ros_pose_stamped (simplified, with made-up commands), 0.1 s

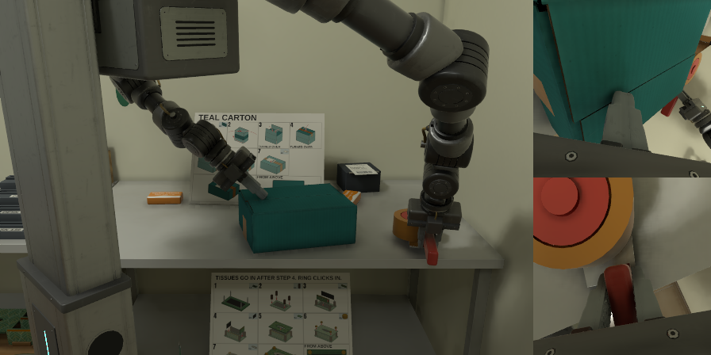R 608 -294 31, 33 22 -92, 54 -84 -1, 22. L 401 63 118, 48 -54 -69, 47 -51 72, 0. Base. Camera -384 -771 517, 66 69 -30, 72 -69 -1
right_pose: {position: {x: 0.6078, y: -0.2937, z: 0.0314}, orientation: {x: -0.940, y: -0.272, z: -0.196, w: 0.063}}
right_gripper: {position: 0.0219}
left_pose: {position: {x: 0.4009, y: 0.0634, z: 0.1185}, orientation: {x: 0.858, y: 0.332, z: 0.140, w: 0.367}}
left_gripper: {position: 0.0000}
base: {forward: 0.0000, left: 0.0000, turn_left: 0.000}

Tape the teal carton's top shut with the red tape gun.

right_pose: {position: {x: 0.6122, y: -0.2778, z: 0.0733}, orientation: {x: -0.956, y: -0.175, z: -0.207, w: 0.111}}
right_gripper: {position: 0.0003}
left_pose: {position: {x: 0.4011, y: 0.0634, z: 0.1127}, orientation: {x: 0.860, y: 0.332, z: 0.139, w: 0.362}}
left_gripper: {position: 0.0004}
base: {forward: 0.0001, left: 0.0000, turn_left: 0.000}
